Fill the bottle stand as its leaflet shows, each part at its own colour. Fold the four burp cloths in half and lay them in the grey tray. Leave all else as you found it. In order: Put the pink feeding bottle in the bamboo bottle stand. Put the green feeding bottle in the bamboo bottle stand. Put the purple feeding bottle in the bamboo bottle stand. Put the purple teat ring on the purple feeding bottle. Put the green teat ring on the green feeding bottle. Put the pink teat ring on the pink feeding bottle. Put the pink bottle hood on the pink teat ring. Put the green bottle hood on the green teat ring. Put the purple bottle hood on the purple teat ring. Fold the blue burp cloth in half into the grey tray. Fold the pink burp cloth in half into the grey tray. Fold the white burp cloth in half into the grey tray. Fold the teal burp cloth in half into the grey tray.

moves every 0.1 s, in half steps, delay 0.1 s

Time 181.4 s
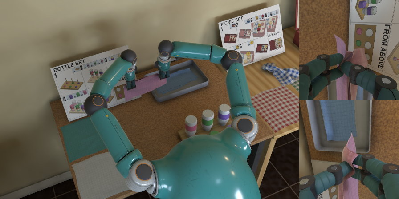C547 R498805578488595528538531413000t500495640i512507644m488505645e577757545 L456804562488595528463470588000t500497641i512484645m488485645e434751477

hold
hold
B500499500
B500497500
B500492500
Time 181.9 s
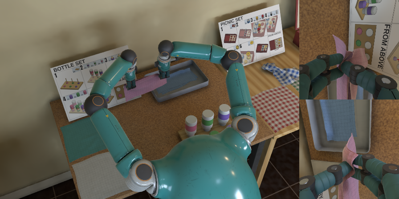C547 R498805578488595528538531413000t500495640i512507644m488505645e577757545 L456804562488595528463470588000t500497641i512484645m488485645e434751477

B500486500
L503500501501498502500 B500481500
B499477500
B499473500
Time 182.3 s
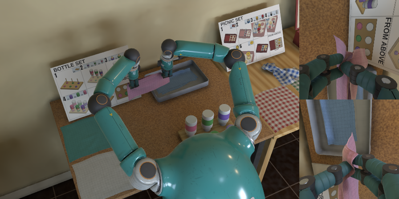C547 R503805580488595528538531413000t500495640i512507644m488505645e582757547 L461804565488595528462469587000t500497641i512484645m488485645e439751480

B500470500
R503500501 B500467500
B500465500
B499464500
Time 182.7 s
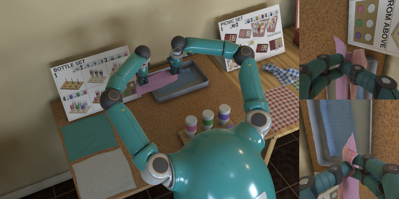C547 R515805586488595528538531413000t500495640i512507644m488505645e594757553 L472804570488595528462469587000t500497641i512484645m488485645e450751485

B499464500
B499464500
B500466500
B500468500
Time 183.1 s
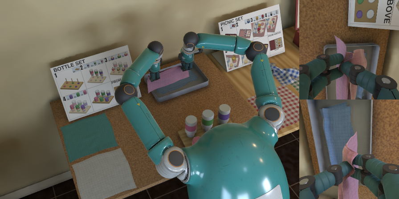C547 R529804593488595528538531413000t500495640i512507644m488505645e609757559 L487804577488595528462469587000t500497641i512484645m488485645e465751492

B500471500
B499474500
B499478499
B500483499
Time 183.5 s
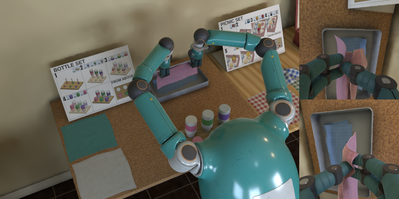C547 R541805598488595528537531412000t500495640i512507644m488505645e620757565 L499804583488595528462469587000t500497641i512484645m488485645e477751497

B500488500
B500493501
hold
hold
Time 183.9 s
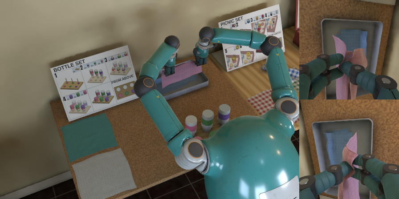C547 R547805601488595528537531412000t500495640i512507644m488505645e626757568 L504804585487595528462469587000t500497641i512484645m488485645e482751500

hold
hold
hold
hold
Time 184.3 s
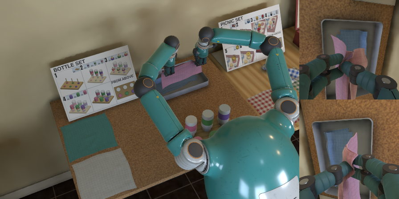C547 R546805601488595528538531412000t500495640i512507644m488505645e626757567 L504804585488595528462469587000t500497641i512484645m488485645e482751500

hold
hold
R500500500
hold
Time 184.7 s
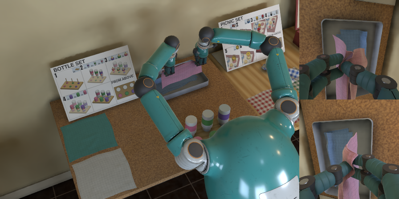C547 R546805601488595528537531412000t500495640i512507644m488505645e626757568 L504804585488595528462469587000t500497641i512484645m488485645e482751500

hold
hold
hold
R499500503 L499500503
